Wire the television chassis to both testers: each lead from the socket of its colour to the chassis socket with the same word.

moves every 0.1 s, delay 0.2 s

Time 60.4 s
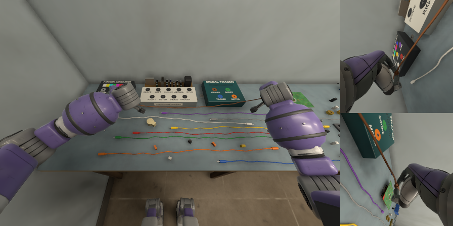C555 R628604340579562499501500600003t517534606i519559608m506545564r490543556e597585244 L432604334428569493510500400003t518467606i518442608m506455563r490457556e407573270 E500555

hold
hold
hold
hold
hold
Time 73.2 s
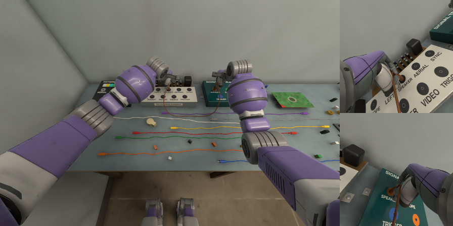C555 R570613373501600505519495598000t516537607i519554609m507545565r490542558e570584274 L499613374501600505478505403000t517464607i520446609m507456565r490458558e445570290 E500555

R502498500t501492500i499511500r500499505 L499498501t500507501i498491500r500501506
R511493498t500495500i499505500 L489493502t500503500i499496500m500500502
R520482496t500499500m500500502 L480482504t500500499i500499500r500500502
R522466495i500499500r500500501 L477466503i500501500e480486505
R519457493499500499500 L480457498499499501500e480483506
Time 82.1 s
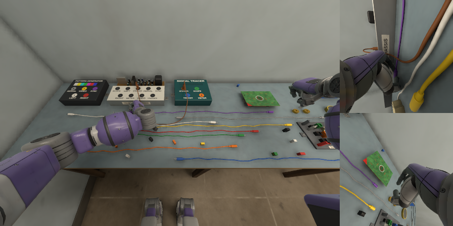C555 R639592328547588500501500600008t518531606i518564607m507543575r490540566e608576237 L446631341422562511488502401007t517469606i518437608m506457574r490460566e419581272 E500555

Li501505500
Li501505500
Lt501502500i500501500
Lt501498498i501504498m500500499r500500499
Lt501493496i501507496m500500497r500500497
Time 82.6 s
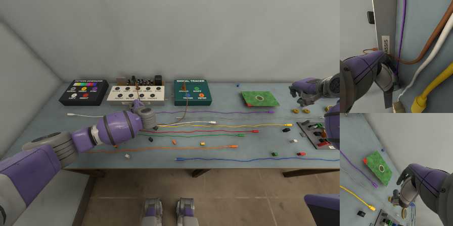C555 R639592328547588500501500600008t518531606i518564607m507543575r490540566e608576237 L446630341422561511487501401002t517466607i518443608m506457574r490460566e419581273 E500555

Lt502490495i502508495
Li502508496m500500497r500500497
Lt502490495m500500497r500500497
Li501509495m500500497
Lm500500497r500500497
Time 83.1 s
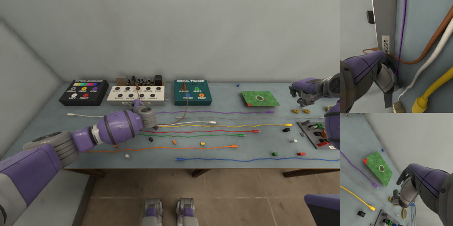C555 R639592328547588500501500600008t518531606i518564607m507543575r490540566e608576237 L446630341422561510488501401001t518466606i520444608m506457569r490460562e420581273 E500555

hold
L497499501m500500497r500499497
L498494501
L502483501t501489495m500500497r500499498e498492506
L507471501
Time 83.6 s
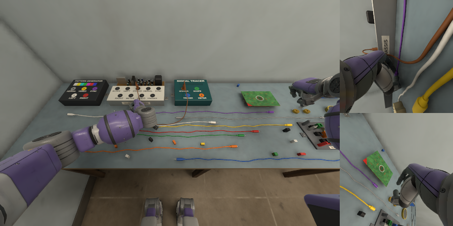C555 R639592328547588499501500600008t518531606i518564607m507543575r490540566e608576236 L446629341421561509489499401001t518466607i519444608m506457565r490459558e420581272 E500555

L509460501m500499498r500499498
L507455501
L504454501
L502457500e495485511
L500472500
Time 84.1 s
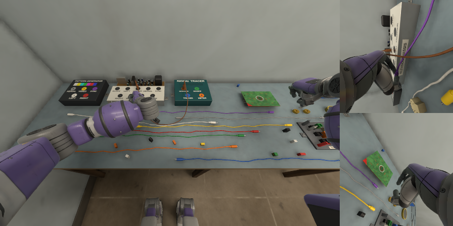C555 R639593328547588500501500600008t518531606i518564607m507543575r490540566e608576236 L449609341422561509489500401001t518466607i519444608m506456563r490458556e418576277 E500555

hold
hold
L500500500
R498500500 L498500500
R490504501 L488500500500499500500
R480508503500500499500 L475500500500498500500
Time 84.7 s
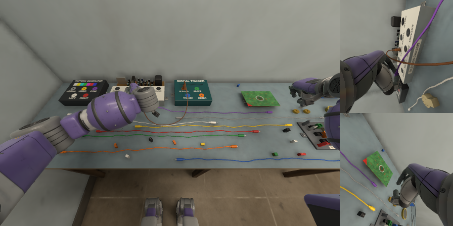C555 R639592328547588500501500600008t518531606i518564607m507543575r490540566e608576236 L449604341421561508489499401001t518466607i519444608m506456563r490458556e417573279 E500555

R469511504500500498500 L465500500500498500500
R465512504500500498500 L461500500500497500500
R469511504500500498500 L465500500
R478508503 L474500500500498500500
R489504502 L485500500
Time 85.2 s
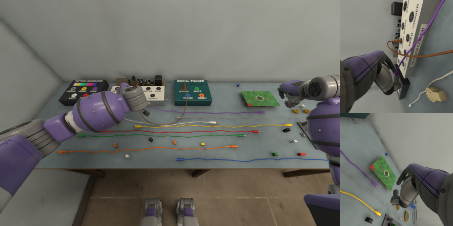C555 R626597329549587500501500600008t518531606i518564607m507543575r490540566e604581237 L435604341421561505493499400001t518466607i519444608m506456563r490458556e407570273 E500555

R496502501
hold
hold
B500501500
B500504500
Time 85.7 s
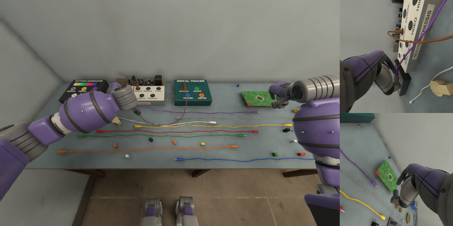C555 R622599330550587500501500600008t518531606i518564607m507543575r490540566e602582238 L429604341421561504494499400001t518466607i519444608m506456563r490458556e405569272 E500555

B500510500
B500518500
B500525500
B500530500
B500534500
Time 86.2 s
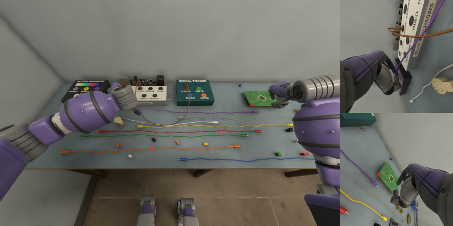C555 R622599330550587500501500600008t518531606i518564607m507543575r490540566e602582238 L429604341421561504494499400001t518466607i519444608m506456563r490458556e404569272 E500555

B500535499
B501535499
B501532500
B500528500
B500522500
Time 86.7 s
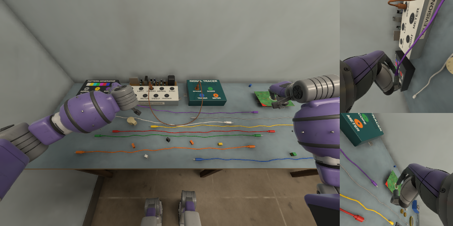C555 R622598330550587500501500600008t518531606i518564607m507543575r490540566e604582237 L429604341421561504494499400001t518466607i519444608m506456563r490458556e406569272 E500555

B500516500
hold
R501501500
hold
hold
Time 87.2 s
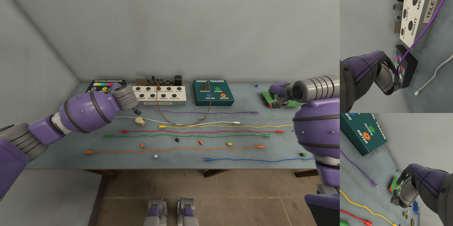C555 R622598330550587500501500600008t518531606i518564607m507543575r490540566e602582237 L429604341421561504494499400001t518466607i519444608m506456563r490458556e405569272 E500555

hold
hold
hold
hold
R500512504500500495500
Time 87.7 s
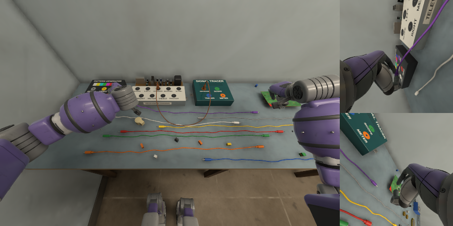C555 R622599330550587500501500600008t518531606i518564607m507543575r490540566e602582237 L429604341421561504494499400001t518466607i519444608m506456563r490458556e405569272 E500555

R499524508500500490500
R498534510500501487500
R499537511500501485500
R499539512500501484500
R499537512500500484500
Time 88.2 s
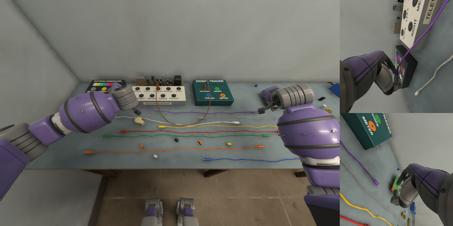C555 R622612334566575498502500600008t517531606i518564607m507543575r490540566e598587238 L429604341421561504494499400001t518466607i519444608m506456563r490458556e405569272 E500555

R499533510500500486500
R499526508500500489500
R499514504500500494500
hold
hold
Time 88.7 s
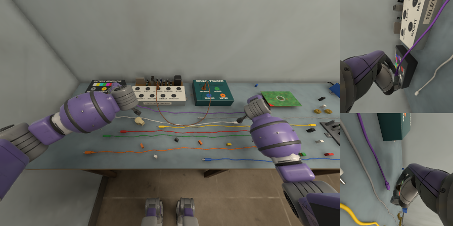C555 R622624338578562498503500600008t518531606i518564607m507543575r490540566e590591241 L429604341421561504494499400001t518466607i519444608m506456563r490458556e405569272 E500555

hold
hold
hold
R501499501
hold
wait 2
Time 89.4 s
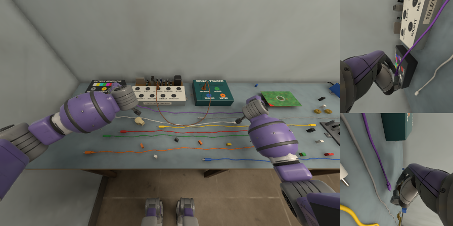C555 R622624339579562498503500600008t517531606i518564607m507543575r490540566e590591241 L429604341421561504494499400001t518466607i519444608m506456563r490458556e405569272 E500555

R500508500
R500515500
R500518500
R499514500
R500509500
hold
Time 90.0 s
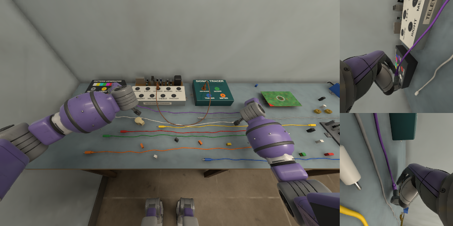C555 R623630339579562498503500600008t517531606i518564607m507543575r490540566e588593241 L429604341421561504494499400001t518466607i519444608m506456563r490458556e405569272 E500555

hold
Rt501503499i500497499m500500498r500500499
R500501499500500499500t501506498i501495498m500500497r500500497
Rt501509497i501492497m500500497
R500501500t501508497i501493497m500500497r500500497
Rt501504499i501496499m500500497r500500497
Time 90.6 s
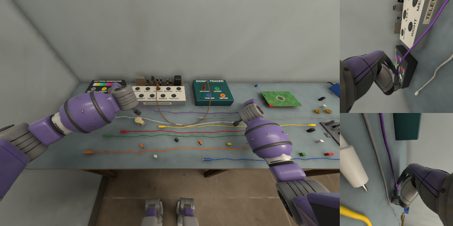C555 R623631339579561498503500600003t517534605i518561606m507543572r490540564e588593241 L429604341421561504494499400001t518466607i519444608m506456563r490458556e405569272 E500555

Rm500500497
Rm500500497r500500497
Rt501505498i501495498m500500497r500501497
R500497500i501494498m500500497
R500492500t501507497i501492497m500500497r500501497
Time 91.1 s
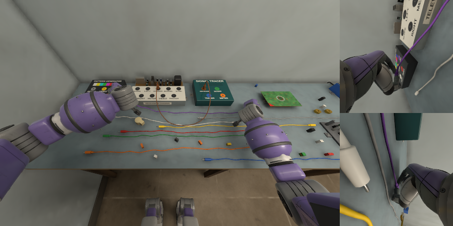C555 R623631339579561498503500600000t518536605i519559606m507543568r490540560e588593241 L429604341421561504494499400001t518466607i519444608m506456563r490458556e405569272 E500555

R501481500t500506498i500494498m500500497
R500472499t500504499i500496499m500501498r500501498
R498464496t500503499i500497499 L498500496
R495463491m500502499r500502499 L495501491
R491466481m500501500r500501500 L490503481
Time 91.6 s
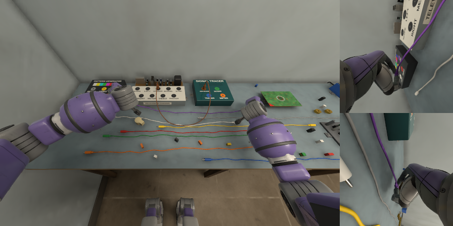C555 R622622338579561498503500600000t518536606i518559607m507544564r490542556e591591241 L429604341421561504494499400001t518466607i519444608m506456563r490458556e404569271 E500555

R486475473t500504498i501496498 L486504472
R484485468t500505498 L483504468
R483492467500500500500t500506497i501494497m500500499 L483504467
R483497467t501507497e503501473 L483504468
R483497467t501508496i501492496 L483504467
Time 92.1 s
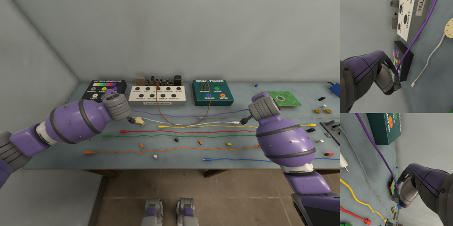C555 R615609325579561499502500600001t517536606i518559607m507545563r490543556e594591230 L422605328421561505494500400001t518466607i519444608m506456563r490458556e395567262 E500555

R483497467r500500499 L482504467
R484497470t501509496 L484504469e483485479
R490499480i502491495 L490503480
R497499492 L496501492
Rt500506497i501494497
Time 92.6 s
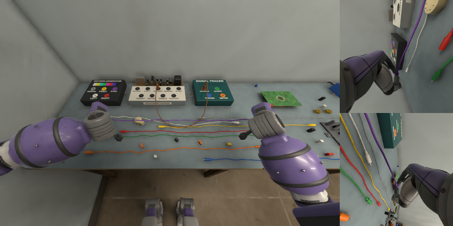C555 R607607311579561499502500600001t518536606i518559607m507545562r490543555e594591218 L414607313421561505494500400001t518466607i519444608m506456563r490458556e386561251 E500555

R500500501t500503498i501496498
Rm500500501r500500501 L500500501
R499500498 L499500499
R495501491502500500500i500496498 L495500491501500500500
R490500482503500500500 L490500482503500500500
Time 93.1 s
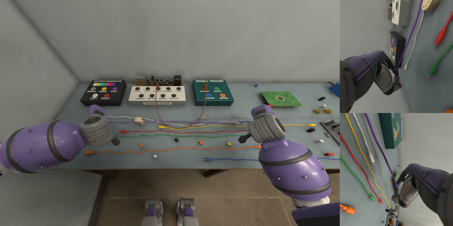C555 R607607310579561498502500600001t518536606i519559607m507545563r490543556e594591218 L414607313421561504494499400001t518466607i519444608m506456563r490458556e386561250 E500555

R486500475504500500500 L486500474504500500500
R486500473505500500500 L485500473505500500500
R487500476504500500500 L487500476504500500500
R491500483503500500500 L491500483503500500500
R495500491 L495500491
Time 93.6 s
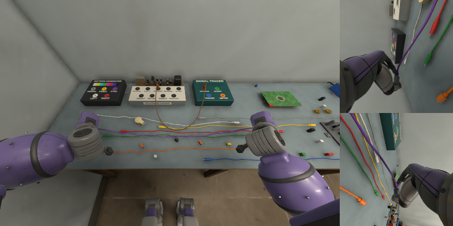C555 R601607300579561502502493600001t518536606i518559607m507545563r490543556e590591205 L408607302421561508494506400001t518466607i519444608m506456563r490458556e380554241 E500555

hold
hold
hold
hold
R490495509499498504500 L493495510498496496500
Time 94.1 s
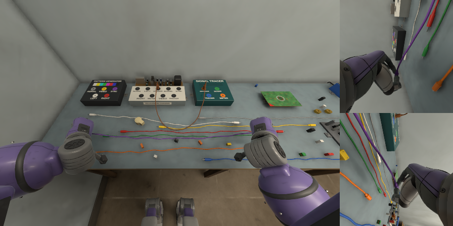C555 R600607296579561504502491600001t518536606i518559607m507545563r490543556e590590202 L406607299421561509494507400001t518466607i519444608m506456563r490458556e379552239 E500555

R478490519499496507500 L484489521496492492500
R467484529499494511500e494513540 L476484532495489488500
R462482533498493513500 L472482536494487486500
R460480535498492514500i501495498 L470480538495486485500
R459482536498493515500t500503499i501496498 L470480538495487484500
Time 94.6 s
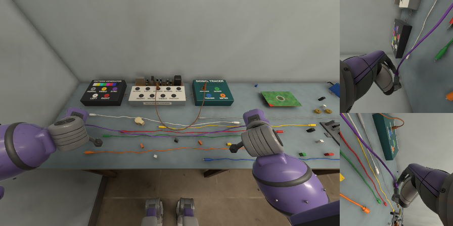C555 R585601309568573508495493600001t518536606i518559607m507545563r490543556e587595217 L397601312433573491511499401001t518466607i519444608m506456563r490458556e378546242 E500555

R459484536499495515500 L471484537496490484500
R458487537499497516500t500504499 L471487537498492483500
R457491537499501517500 L472492536501495483500
R457495536498504518500 L473495536503497483500e502497509
R457499536498507518500e462495541 L473499535506500483500
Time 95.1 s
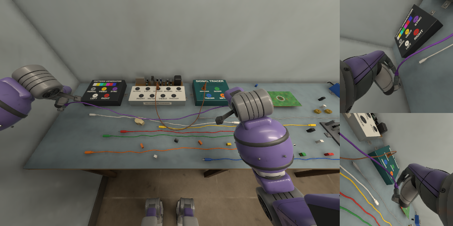C555 R563595328544589509492494599001t517536606i519558607m507545563r490543556e573599245 L383595330459589479525489404001t518466607i519444608m506456563r490458556e379544247 E500555

R456502537498509518500t501505498i501495497e473490539 L473502535508502483500
R457504536499510518500t501506497i501494497e486485536 L474506533509503484500
R458507535499511519500t501507497i501493496e493483532 L475509533510504484500
R462517531499510519500t500508496m500500499e498486523 L479518529510504483500
R467528526499509519500i502492495e504492512 L483529524509503483500
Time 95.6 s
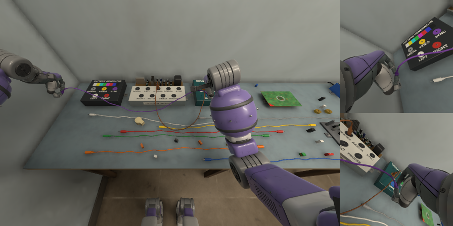C555 R542597344518598502509497600001t518536606i519558607m507545563r490543556e561593265 L373597347484598491519494402001t518466607i519444608m506456563r490458556e381546253 E500555

R479541517500506517500t501509495i502491495r500500499e514499498 L491542515507502485500
R488548508502503514500e513507485 L498549507504501488500
R494550501502501511500 L504551501502500491500
R493544499502500508500 L507544500501500494500
R490529499501500501500e497505492 L510529499500500500500
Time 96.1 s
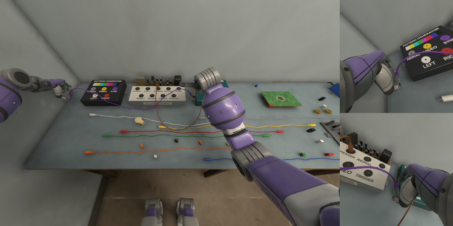C555 R530616352492600501518500598001t517536606i519558607m507545562r490543555e563593264 L369616355509600501516499401001t518466607i519444608m506456563r490458556e388556260 E500555

R487513500500500495500t501508496i501492496e496499504 L513512500500500505500
R488504500499500493500t501507497i501493496e496495509 L513505500499500508500
R492503499499500494500t500504499i500496498e497496508 L510503500499500507500
R495501500500500496500t501504498i501495497e499497505
Rt502505498i501494497 L505501500
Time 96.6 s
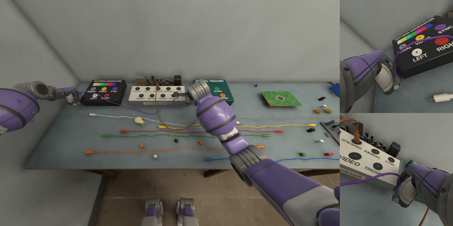C555 R526625352497600501518500598001t517536606i519558607m507545562r490543555e562593265 L374625354503600500516500401001t516466607i519444608m506456563r490458556e389559259 E500555

Rt502507497i501493496
Ri501492496
R499499499t503510495i502490494r500500501 L502500500t503488494i502512494m500499500r500499500
R506495493500499500500t504514492i503486492m500500501 L495495494t504485491i503515491
R513487488i503486491 L488487489t504484491
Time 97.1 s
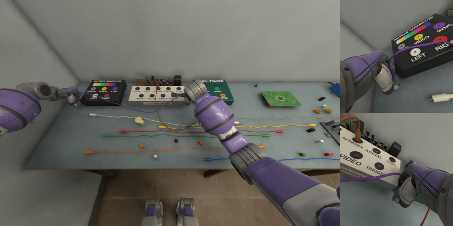C555 R526625352498600501518500598001t516536606i518558607m507545562r490543555e562593265 L374625354502600500516500401001t516465607i518443608m506455563r490458556e389559259 E500555

R513470487500498500500t502513493i503488493 L489469487t503486492i502514491
R505455489500497500500t501509496i502492496m500500499r500500499 L497454489501499500500i502513492
R501445491500496500500t500507497i499493496 L502445490
R498445491500496501500t502508496i496492495 L506445490500498500500t503484491i502515490
R496449490500495501500t503510495i500490494 L516449489500498499500
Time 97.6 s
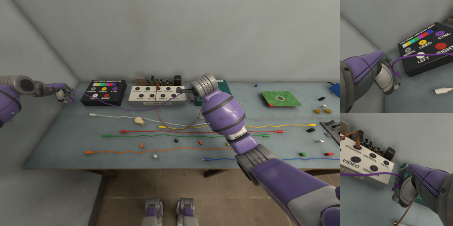C555 R529608347498600501514499599000t517536606i521558608m507545562r490543556e567591266 L372608349502600502517501401001t517465607i520444608m506455563r490457556e382550251 E500555

R492455488501494501500t502512493i502489493 L527456488501498499500
R489467486501493501500t502514492i502487492e501492511 L540468486502498499500
R486480486501492501500t502512493i502488493e500496505 L548481485502497499500
R485491487501492501500t501511494i501489494 L554491486501497498500
R483496490501492501500t501506497i496493496 L556495489501497498500
